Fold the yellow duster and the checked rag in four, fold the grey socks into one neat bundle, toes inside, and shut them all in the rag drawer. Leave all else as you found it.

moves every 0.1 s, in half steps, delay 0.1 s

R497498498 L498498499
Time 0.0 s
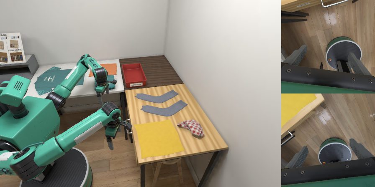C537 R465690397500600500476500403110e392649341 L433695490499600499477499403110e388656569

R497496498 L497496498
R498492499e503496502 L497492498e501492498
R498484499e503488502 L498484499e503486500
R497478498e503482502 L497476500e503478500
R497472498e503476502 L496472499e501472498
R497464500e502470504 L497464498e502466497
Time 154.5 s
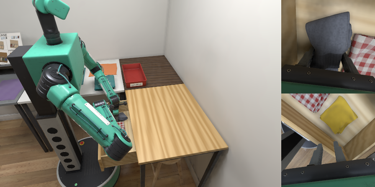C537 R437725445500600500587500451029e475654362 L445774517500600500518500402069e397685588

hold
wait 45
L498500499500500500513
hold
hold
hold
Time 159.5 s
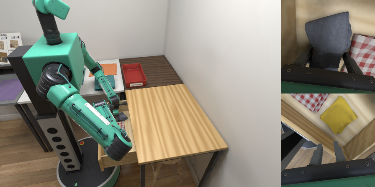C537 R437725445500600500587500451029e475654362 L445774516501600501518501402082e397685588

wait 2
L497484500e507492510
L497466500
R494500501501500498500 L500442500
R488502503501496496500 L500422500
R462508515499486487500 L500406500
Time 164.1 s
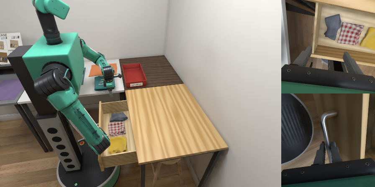C537 R412759466557582510580442514015e442694394 L439707521501600500517500402082e403669604

R497500498500500500485
Re490504490
hold
hold
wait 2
R507502500e488500482
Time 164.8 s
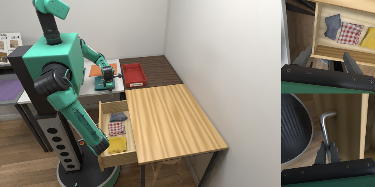C537 R412759466557581510580442514012e441694393 L439707521501600500517500402082e403669604

R523502502e487500471
R551502508e512492477
R578504512
R593504515
R595504515
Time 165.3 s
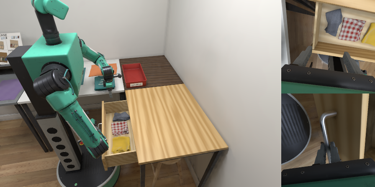C537 R423759468556582510581443515012e445692388 L439707521501600500517500402082e403670604

R594504514e548472498
R595504515e549472501
R595506515e544472500
R595506515e540474499
R594506514e536476501
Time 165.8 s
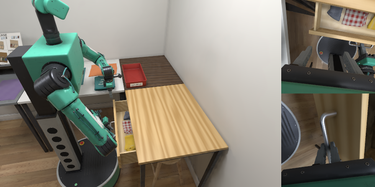C537 R447759473556582511581443515012e457684388 L439707521501600500517500402082e403669604

R588506512500502500500e533478502
R575506510e526480504
R561506507e521484505
R546508504
R535508503
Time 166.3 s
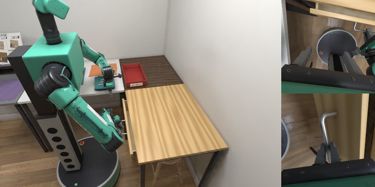C537 R465759476556582511581443515012e463680388 L439707521501600500517500402082e403669604

R527508500
R524508500
R522508501
R517508500
R516508499
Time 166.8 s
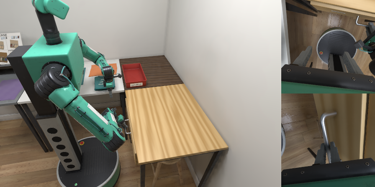C537 R471759477557582511580442515012e465679389 L439707521501600500517500402082e403669604

R514508498
R513508499
R510508497
R507508497
hold
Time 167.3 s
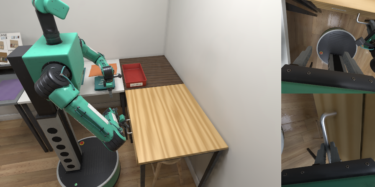C537 R474759478557582511580442515012e465678389 L439707521501600500517500402082e403669604

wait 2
R500506497
R495504496499500502513
R491500496
R488488496502502501508
R480468493502504501500
R478452486502508504507e507488483
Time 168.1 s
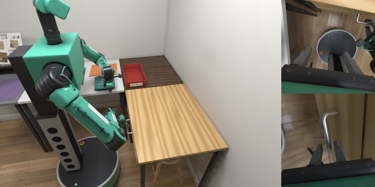C537 R472757477556582510581443514030e465678387 L439707521501600500517500402082e403669604

R484432471506520512500e510480465
R493416458510530520510e507474446
R498406449513538527500e504470434
R501400444515544531509e502466430
R503400445515546531500
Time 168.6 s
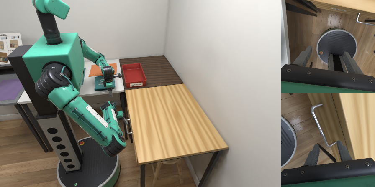C537 R469736467543590505590458488055e466671373 L439707521501600500517500402082e403669604

R503406448514542528504
R502428460509532521500
R500452473505522514500
R499476487503512507500
hold
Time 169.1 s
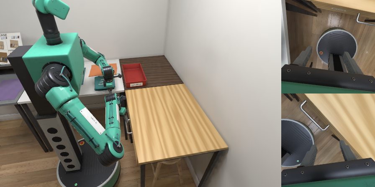C537 R470717457526597504589478459060e465665362 L439707521501600500517500402082e403669604

hold
hold
hold
hold
hold
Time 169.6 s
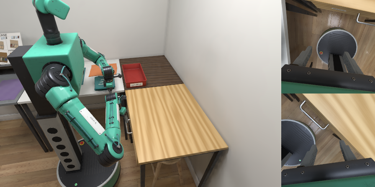C537 R470717456525597504588479458060e465665361 L439707521501600500517500402082e403669604

hold
hold
hold
hold
hold
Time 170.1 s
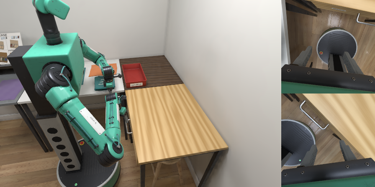C537 R470717456525597504588479458060e465665361 L439707521501600500517500402082e403669604

done
